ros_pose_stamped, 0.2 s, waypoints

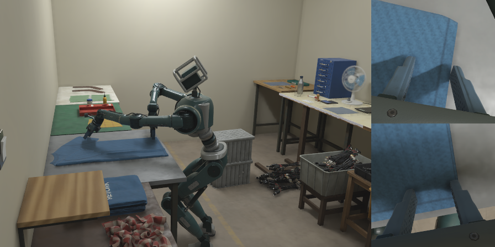R 315 4 819, 0 1 -100, 43 -90 -1, 46. L 754 107 825, 58 -5 -81, -11 -99 -2, 48. Base. Camera -256 2297 1639, 14 -95 -29, -99 -15 2
right_pose: {position: {x: 0.3152, y: 0.0040, z: 0.8186}, orientation: {x: -0.976, y: -0.219, z: 0.000, w: 0.004}}
right_gripper: {position: 0.0455}
left_pose: {position: {x: 0.7542, y: 0.1071, z: 0.8250}, orientation: {x: 0.950, y: -0.055, z: 0.308, w: 0.009}}
left_gripper: {position: 0.0478}
base: {forward: 0.0000, left: 0.0000, turn_left: 0.000}

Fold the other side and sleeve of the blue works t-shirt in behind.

right_pose: {position: {x: 0.3154, y: 0.0039, z: 0.8188}, orientation: {x: -0.976, y: -0.218, z: -0.002, w: 0.000}}
left_pose: {position: {x: 0.7557, y: 0.1079, z: 0.8244}, orientation: {x: 0.950, y: -0.055, z: 0.308, w: 0.009}}
base: {forward: 0.0000, left: -0.0001, turn_left: 0.000}
